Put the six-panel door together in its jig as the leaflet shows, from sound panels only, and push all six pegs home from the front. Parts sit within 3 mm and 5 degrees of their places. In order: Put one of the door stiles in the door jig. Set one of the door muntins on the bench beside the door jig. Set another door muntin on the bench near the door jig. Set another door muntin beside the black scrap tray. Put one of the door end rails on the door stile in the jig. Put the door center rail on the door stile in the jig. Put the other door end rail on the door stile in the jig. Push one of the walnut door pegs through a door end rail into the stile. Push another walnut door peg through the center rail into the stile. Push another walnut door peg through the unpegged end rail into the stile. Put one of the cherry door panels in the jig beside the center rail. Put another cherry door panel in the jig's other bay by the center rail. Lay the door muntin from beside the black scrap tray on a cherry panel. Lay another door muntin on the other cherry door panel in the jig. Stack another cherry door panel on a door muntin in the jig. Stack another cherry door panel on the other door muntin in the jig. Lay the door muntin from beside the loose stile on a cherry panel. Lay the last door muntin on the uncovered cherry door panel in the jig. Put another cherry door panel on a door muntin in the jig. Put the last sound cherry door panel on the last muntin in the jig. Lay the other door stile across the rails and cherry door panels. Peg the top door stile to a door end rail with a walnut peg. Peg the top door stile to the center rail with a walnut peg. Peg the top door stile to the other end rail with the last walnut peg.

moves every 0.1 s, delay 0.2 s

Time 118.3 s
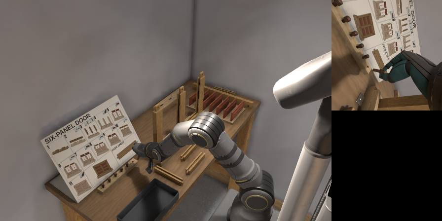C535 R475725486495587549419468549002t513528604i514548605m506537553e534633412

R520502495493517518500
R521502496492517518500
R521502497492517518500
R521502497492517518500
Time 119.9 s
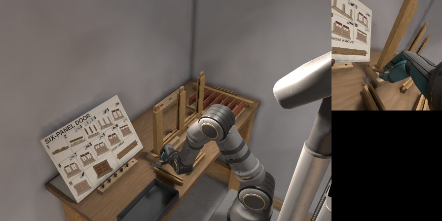C535 R499725484456582538508462592002t513528604i514548605m506537553e541628416

R518506512492517518500t503512496m500501500
R517510512492517518500
R514514512492517518500
R509516512492516517500
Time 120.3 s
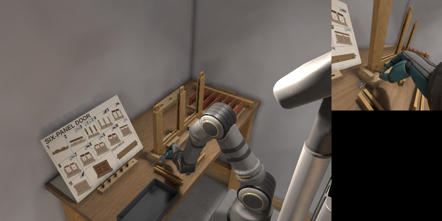C535 R505726487448575541531473591002t513528604i514548605m506537553e542628418

R501515512493515516500
R495512512494513513500
R491507511496510510500
R491504509497506506500t500512496
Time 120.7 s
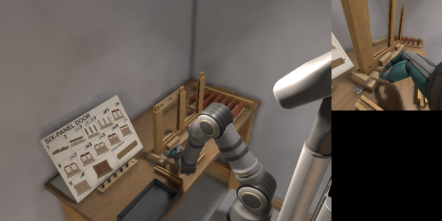C535 R508729490442569544549486586002t515528604i514548605m506538553e541631422

hold
hold
hold
hold
